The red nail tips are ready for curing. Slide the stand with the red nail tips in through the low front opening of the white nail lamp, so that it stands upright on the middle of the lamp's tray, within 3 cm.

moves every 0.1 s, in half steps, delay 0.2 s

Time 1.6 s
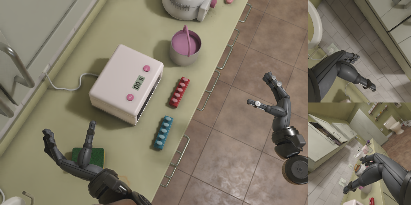C568 R576701342422485561560508579081t513490603i518589604m503590605r489590602e667683301 L466678306485487598597478512081t513510603i518411604m503411605r489410602e490609243

hold
Lm500501500
Li498500500m500516499r500509501
Li496500500m500537488r500536496
Li496500500m501548468r502554473
Li497500500m502537463r502546457
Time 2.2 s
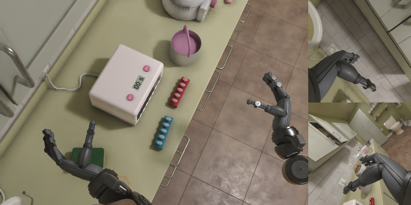C568 R576701342422485561560508579081t513490603i518589604m503590605r489590602e667683301 L466678306485487598597478512081t513510603i517411604m503414605r489411602e490609243

Lm502518471r502523461
Lr501505479
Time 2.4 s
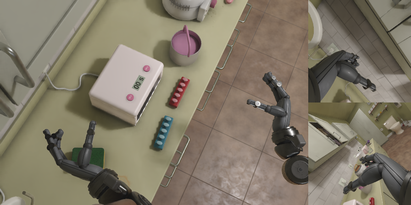C568 R576701342422485561560508579081t513490603i518589604m503590605r489590602e667683301 L466678306485487598597478512069t513510603i514411604m504446594r489444598e490609243

Lm500502494r500501493
Lt500499500i500501500m500500496r500499495
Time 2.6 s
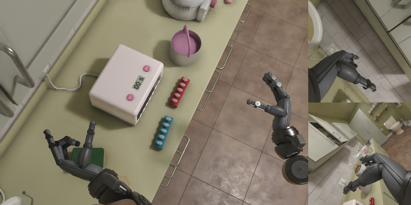C568 R576701342422485561560508579081t513490603i518589604m503590605r489590602e667683301 L466678306485487598597478512061t513510603i513411604m505463570r491467565e490609243

L516514512493504502500t500489501i500511501
L541536532484512508500t500488501i500513501
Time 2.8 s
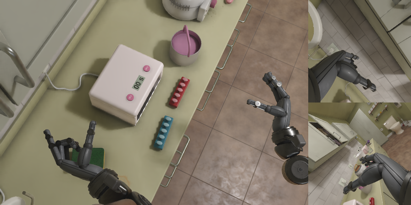C568 R576701342422485561560508579081t513490603i518589604m503590605r489590602e667683301 L466678306485487598597478512060t513511603i513411604m505464565r492467559e490609243

R500500500 L559552545477516510500t500485501i500515501
L564558552475518509500t500494501i500506501
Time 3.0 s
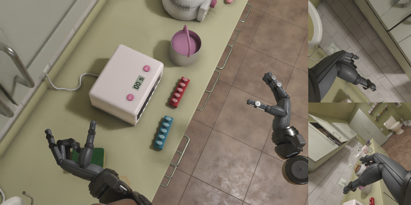C568 R576701342422485561560508579081t513490603i518589604m503590605r489590602e667683301 L468679307486489598597479512056t513508604i513414605m505464563r491466556e490610244

L564560552475518509500t501480499i501519499m500500498r500500498
L563560549474518510500t500494500i500506500m500500499r501500500
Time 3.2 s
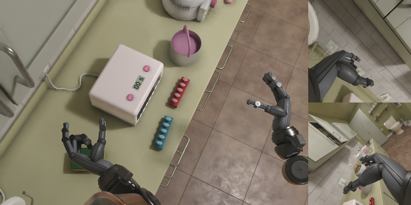C568 R576701342422485561560508579081t513490603i518589604m503590605r489590602e667683301 L474685312492497600598484507042t513499604i513424605m505463563r491466556e489614250

L563562549473518509500t501480497i501518497m500500498r500500498
L562562550473518509500t499506500i499492500m500500501r500500501
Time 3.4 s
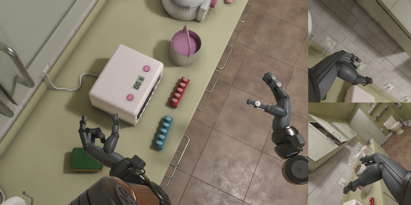C568 R576701342422485561560508579081t513490603i518589604m503590605r489590602e667683301 L482692317499506600599488502034t513494605i513430606m505463562r491466555e490618257

L562562550474518510500
L561564549475518509500
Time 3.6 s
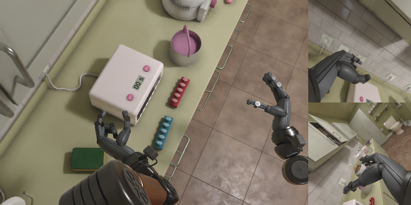C568 R576701342422485561560508579081t513490603i518589604m503590605r489590602e667683301 L489699323505517598600491496023t513486605i514437605m505463561r492466555e492621263

L559566548474518508500
L556566548473518509500
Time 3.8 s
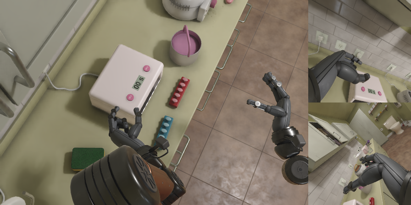C568 R576701342422485561560508579081t513490603i518589604m503590605r489590602e667683301 L496706328511526596599495490026t513487605i513433605m505463562r492466555e494625269

L556566548474516510500
L556568548474518510500
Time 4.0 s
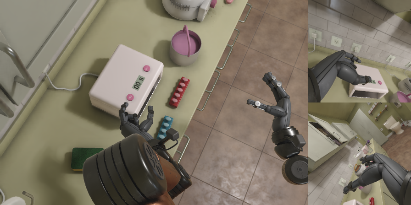C568 R576701342422485561560508579081t513490603i518589604m503590605r489590602e667683301 L503714334517536592599497483033t512492605i513429605m505463562r492466555e497629274

L555572547475518509500
L550574546475518509500
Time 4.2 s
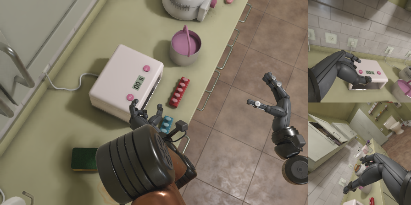C568 R576701342422485561560508579081t513490603i518589604m503590605r489590602e667683301 L509722339521546587597499477033t512492605i513429605m505463562r492466555e501633279

L544578544473518509500
L541580542473518509500
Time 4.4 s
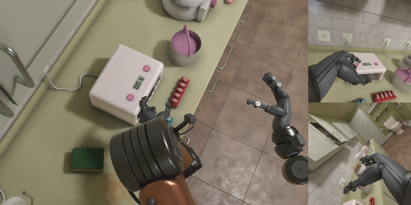C568 R576701342422485561560508579081t513490603i518589604m503590605r489590602e667683301 L516730344525554580596500471034t512492605i513429605m505463562r492466555e505638284

L533574536480514507500
L523564526488508506500
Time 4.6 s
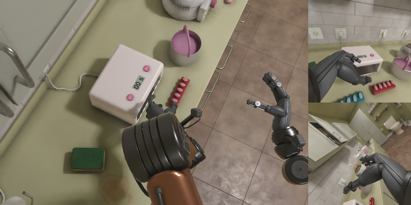C568 R576701342422485561560508579081t513490603i518589604m503590605r489590602e667683301 L521739349528563572593500464034t512492605i513429605m505463562r492466555e510642288

L513548515493504502500
L505530509
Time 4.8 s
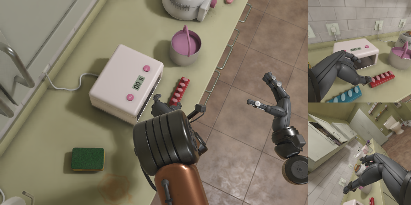C568 R577701342422485561560508579081t513490603i518589604m503590605r489590602e667683301 L525748353530570565591500458034t512492605i513429605m505463562r492466555e513648291

L500514503
L500506500
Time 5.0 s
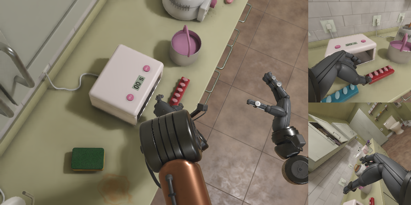C568 R576701342422485561560508579081t513490603i518589604m503590605r489590602e667683301 L527754354530572563590500457034t512492605i513429605m505463562r492466555e515653293

hold
hold
